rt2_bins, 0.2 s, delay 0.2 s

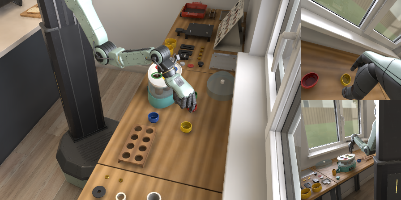R 679 239 127, -2 7 -100, 99 17 -1, 42, tips 19 14 148, 19 98 150, 8 53 89, -14 48 79. Base. Camera 1420 -423 957, -65 42 -63, 55 83 -1

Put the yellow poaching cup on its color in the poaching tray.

0 134 127 110 126 128 132 162 128 128 128 128 128 128 128 128 128 128 128 128 128 128 128
